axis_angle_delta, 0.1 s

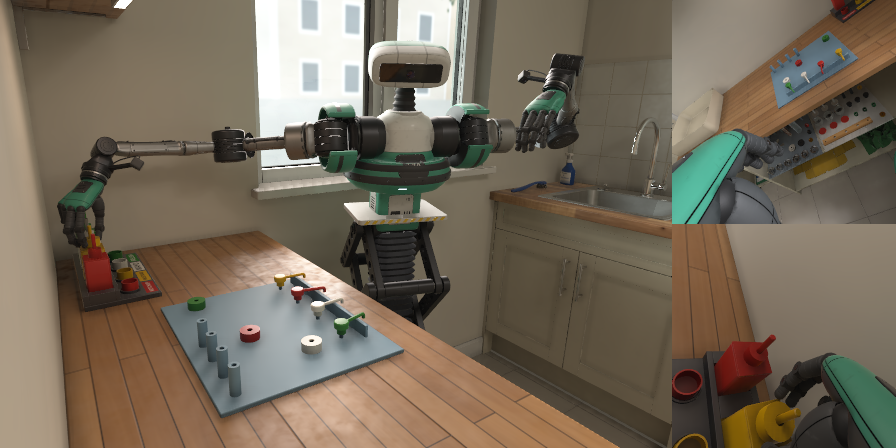R 167 -833 128, 0 -1 -100, 92 -40 1, 43, tips 15 18 124, 24 76 125, 7 76 125, -10 40 66, -22 40 58. L 299 235 337, 0 0 -100, -46 89 0, 96, tips 15 12 123, 21 -106 124, 4 -106 125, -13 -107 122, -28 -104 102. Base. Camera 1295 -510 438, -94 23 -26, 23 97 0

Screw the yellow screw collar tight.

right position: 0.0 0.1 0.0; rotation: 0.21 0.13 0.97 0.5; gripper: 4.3; thumb: 0.0 0.0 0.0; index: 0.0 0.0 0.0; middle: 0.0 0.0 0.0; ring: 0.0 0.0 0.0; little: 0.0 0.0 0.1
left position: 0.0 0.1 0.0
base: 0.0 0.0 0.0
